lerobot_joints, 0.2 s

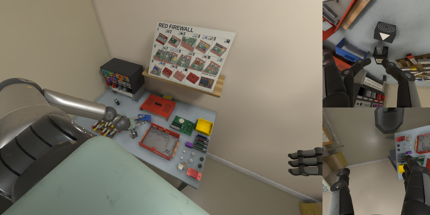R joints 152 53 -126 131 -81 37 70, 384 -271 1329, 0 0 -100, 0 100 0, 126, tips 0 -75 145, 23 74 147, 0 74 147, -23 74 147. L joints 9 85 -60 121 -21 -52 64, 369 464 939, 40 29 -87, -80 56 -19, 25, tips 0 22 145, 23 -101 130, 0 -20 147, -23 -102 129. Torso joints 932. Base. Camera 118 44 1654, 53 36 -76, 56 -83 0
{"right_j1.pos": 152.2, "right_j2.pos": 52.9, "right_j3.pos": -125.8, "right_j4.pos": 131.2, "right_j5.pos": -80.9, "right_j6.pos": 37.0, "right_j7.pos": 69.8, "right_grip.pos": 100, "right_thumb_x.pos": 0.0, "right_thumb_y.pos": -75.3, "right_thumb_z.pos": 145.1, "right_index_x.pos": 23.0, "right_index_y.pos": 73.6, "right_index_z.pos": 146.7, "right_middle_x.pos": 0.0, "right_middle_y.pos": 73.6, "right_middle_z.pos": 146.7, "right_ring_x.pos": -23.0, "right_ring_y.pos": 73.6, "right_ring_z.pos": 146.7, "left_j1.pos": 9.4, "left_j2.pos": 84.6, "left_j3.pos": -60.1, "left_j4.pos": 121.1, "left_j5.pos": -21.0, "left_j6.pos": -51.7, "left_j7.pos": 63.9, "left_grip.pos": 19, "left_thumb_x.pos": 0.0, "left_thumb_y.pos": 22.2, "left_thumb_z.pos": 145.0, "left_index_x.pos": 23.0, "left_index_y.pos": -101.2, "left_index_z.pos": 130.5, "left_middle_x.pos": 0.0, "left_middle_y.pos": -20.0, "left_middle_z.pos": 146.8, "left_ring_x.pos": -23.0, "left_ring_y.pos": -102.0, "left_ring_z.pos": 129.0, "t1.pos": 931.8, "forward.pos": 0.0, "left.pos": 0.0, "turn_left.pos": 0.0}

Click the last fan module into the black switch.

{"right_j1.pos": 152.2, "right_j2.pos": 52.9, "right_j3.pos": -125.8, "right_j4.pos": 131.2, "right_j5.pos": -81.0, "right_j6.pos": 37.0, "right_j7.pos": 69.8, "right_grip.pos": 100, "right_thumb_x.pos": 0.0, "right_thumb_y.pos": -75.3, "right_thumb_z.pos": 145.1, "right_index_x.pos": 23.0, "right_index_y.pos": 73.6, "right_index_z.pos": 146.8, "right_middle_x.pos": 0.0, "right_middle_y.pos": 73.6, "right_middle_z.pos": 146.8, "right_ring_x.pos": -23.0, "right_ring_y.pos": 73.6, "right_ring_z.pos": 146.8, "left_j1.pos": 9.3, "left_j2.pos": 84.6, "left_j3.pos": -60.2, "left_j4.pos": 121.0, "left_j5.pos": -20.6, "left_j6.pos": -51.6, "left_j7.pos": 63.6, "left_grip.pos": 19, "left_thumb_x.pos": 0.0, "left_thumb_y.pos": 22.1, "left_thumb_z.pos": 145.6, "left_index_x.pos": 23.0, "left_index_y.pos": -102.4, "left_index_z.pos": 129.2, "left_middle_x.pos": 0.0, "left_middle_y.pos": -19.9, "left_middle_z.pos": 146.8, "left_ring_x.pos": -23.0, "left_ring_y.pos": -102.1, "left_ring_z.pos": 128.9, "t1.pos": 931.8, "forward.pos": -0.1, "left.pos": 0.0, "turn_left.pos": 0.0}
